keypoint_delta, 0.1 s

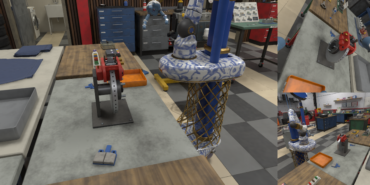R 83 156 1196, -5 47 -88, -97 -23 -7, 132, tips 0 -74 147, 64 37 147, -64 37 147. Base. Camera 1318, 0 46 89, 100 1 0

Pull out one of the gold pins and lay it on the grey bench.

R490490467484547547533525499t500508500i491495500m509495500 B500500500
